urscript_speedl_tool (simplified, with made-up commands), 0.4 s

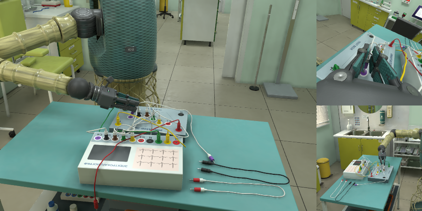R -95 560 1029, 92 37 14, 15 1 -99, 12. Camera 664, 1 48 88, 100 -2 0

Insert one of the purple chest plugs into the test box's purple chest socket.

speedl(in_tool([-0.013, 0.002, 0.010, 0.00, 0.00, 0.00]), a=5)
rq_move(255)
